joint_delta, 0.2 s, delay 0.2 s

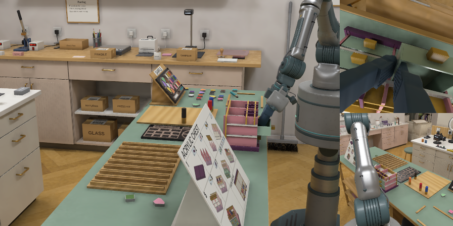R joints -74 37 108 -45 32 104, 276 522 946, 40 6 -91, -13 99 1, 2. Torso joints 235. Base. Camera 72 2249 1522, 31 -90 -30, -95 -33 -1

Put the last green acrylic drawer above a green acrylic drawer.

R501502498501500497515 B500500500
